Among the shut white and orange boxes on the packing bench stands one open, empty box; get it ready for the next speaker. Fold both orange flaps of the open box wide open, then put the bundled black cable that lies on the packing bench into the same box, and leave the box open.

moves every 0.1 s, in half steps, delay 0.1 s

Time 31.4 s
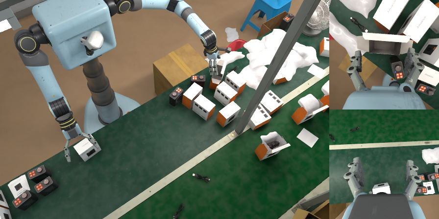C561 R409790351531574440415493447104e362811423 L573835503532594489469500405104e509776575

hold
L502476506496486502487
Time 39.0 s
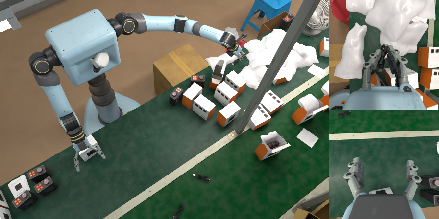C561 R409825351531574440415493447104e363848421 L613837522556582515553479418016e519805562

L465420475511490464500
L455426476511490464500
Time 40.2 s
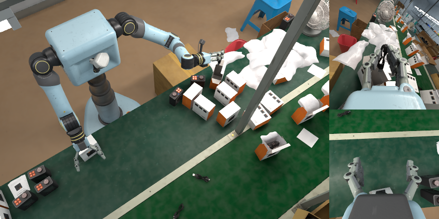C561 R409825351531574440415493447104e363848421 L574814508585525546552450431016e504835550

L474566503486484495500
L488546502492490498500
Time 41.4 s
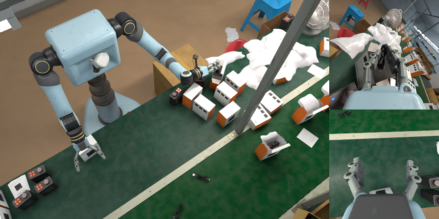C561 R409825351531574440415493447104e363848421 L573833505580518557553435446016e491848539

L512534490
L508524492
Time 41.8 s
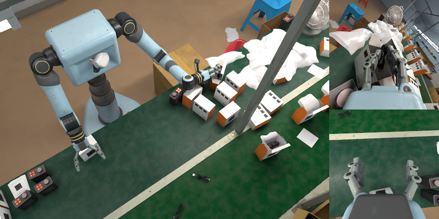C561 R409825351531574440415493447104e363848421 L575839503580518557553435446016e489849536

hold
hold
L500500500500500500516
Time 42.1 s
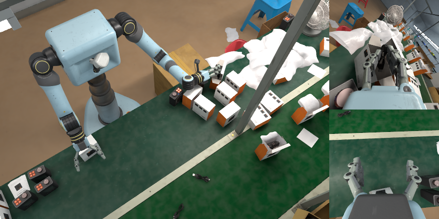C561 R409825351531574440415493447104e363848421 L575839503580519556553435446016e489849536

hold
hold
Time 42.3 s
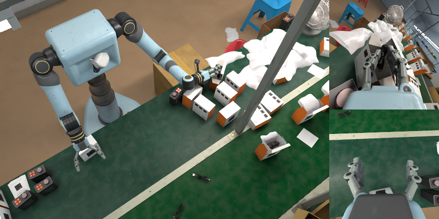C561 R409825351531574440415493447104e363848421 L575839503580519556553435446021e489849536

hold
hold
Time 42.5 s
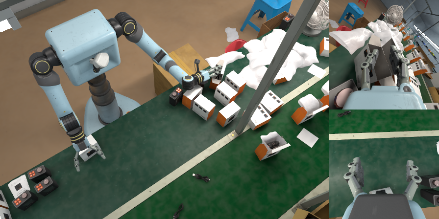C561 R409825351531574440415493447104e363848421 L575839503580519556553435446032e489849536

hold
L494494500
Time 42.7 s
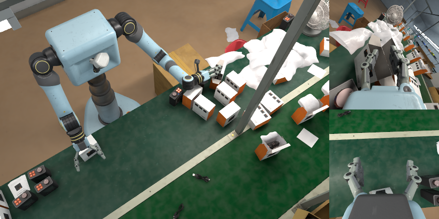C561 R409825351531574440415493447104e363848421 L575839503580519556553435446032e489849536

L482488495
L466478489500500500509
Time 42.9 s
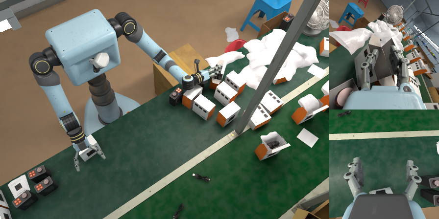C561 R409825351531574440415493447104e363848421 L574838503580519556553435446032e489849536

L453468482
L441458478500498500526
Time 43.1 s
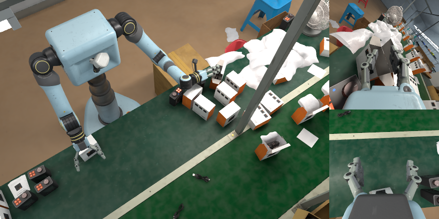C561 R409825351531574440415493447104e363848421 L570836501581519556553435446037e487850535

L429450473
L423446473500500498529
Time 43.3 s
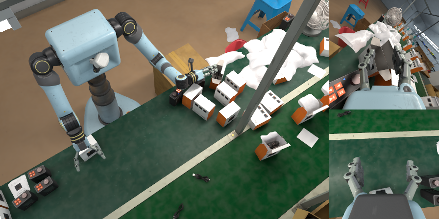C561 R409825351531574440415493447104e363848421 L564832499580519556553435446053e484852532

L425446473502500498500
L443460482
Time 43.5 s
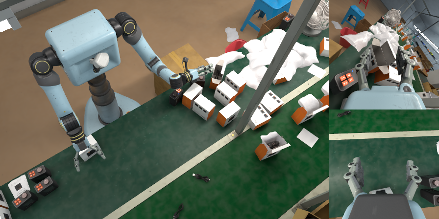C561 R409825351531574440415493447104e363848421 L556826496581519556553435446072e479854526

L472480491
L494494498500498500500
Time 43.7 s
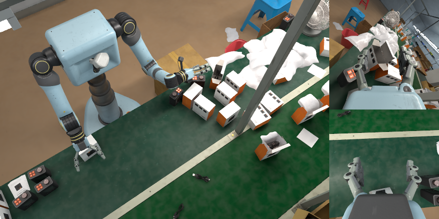C561 R409825350531574440415493447104e363848421 L550822494581519556553435446077e474856520

hold
L500500500
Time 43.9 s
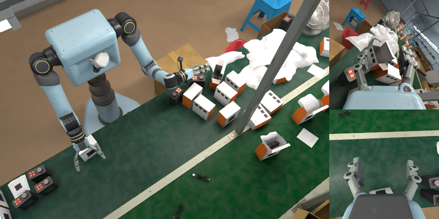C561 R409825351531574440415493447104e363848421 L551822494580519557553435446077e473856519

hold
hold
L500500500
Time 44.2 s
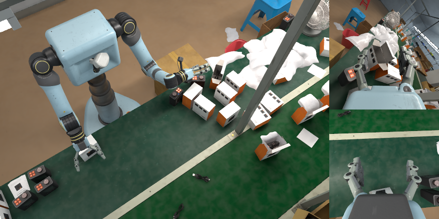C561 R409825351531574440415493447104e363848421 L551822494580519557553435446077e473856519

hold
L498500500
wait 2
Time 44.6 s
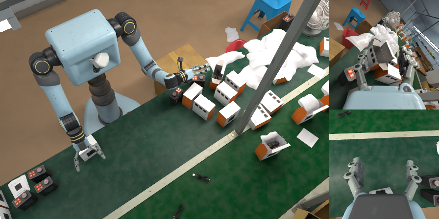C561 R409825351531574440415493447104e363848421 L550822494580519557553435446077e473856519

hold
hold
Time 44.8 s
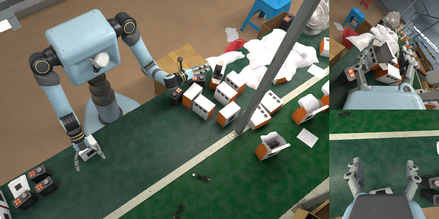C561 R409825351531574440415493447104e363848421 L550822494580519557553435446077e473856519

hold
hold
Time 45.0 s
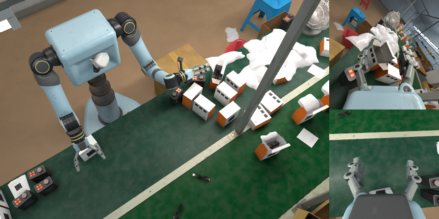C561 R409825351531574440415493447104e363848421 L550822494580519557553435446077e473856519

hold
hold
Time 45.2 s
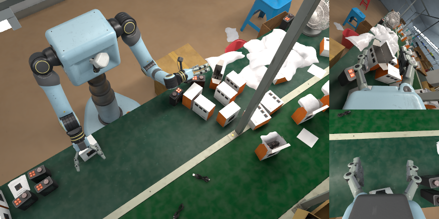C561 R409825351531574440415493447104e363848421 L550822494580519557553435446077e473856519

hold
hold
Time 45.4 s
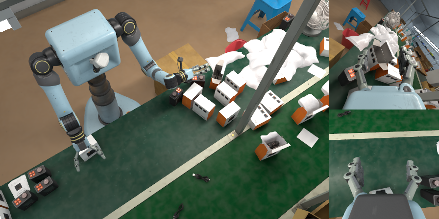C561 R409825351531574440415493447104e363848421 L550822494580519557553435446077e473856519

done
